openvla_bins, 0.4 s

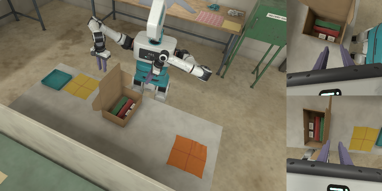R -292 -190 1355, -6 65 76, -88 -39 26, 30. L 29 -115 1429, -42 57 71, 7 -76 65, 40. Base. Camera 1327, 7 -65 -75

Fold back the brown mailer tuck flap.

128 128 128 128 128 128 60 83 97 162 131 117 171 79 128 128 128
